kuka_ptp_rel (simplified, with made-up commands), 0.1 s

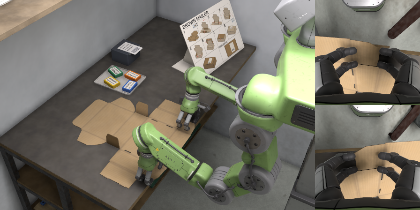R joints 0 -33 77 54 52 -122 -47, 438 -158 3, 0 17 -99, 0 99 17, 47, tips 18 -33 131, 18 31 130, -18 31 130, -18 -32 131. L joints -1 -15 39 87 66 -142 -30, 437 151 3, 0 -17 -99, -1 99 -17, 47, tips 18 33 131, 18 -30 131, -18 -30 131, -18 32 131. Torso joints 693. Base. Camera -61 969 1202, 38 -65 -66, -86 -50 0

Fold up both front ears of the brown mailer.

R: PTP_REL {A1 0.40, A2 -0.49, A3 1.11, A4 0.04, A5 1.36, A6 -1.04, A7 0.19}
R: GRIP(45.4)
L: PTP_REL {A1 0.50, A2 -0.54, A3 1.50, A4 -0.39, A5 1.90, A6 -1.35, A7 0.93}
L: GRIP(45.2)
L: SET_ring({ring_x 0.0, ring_y -0.9, ring_z -0.1})
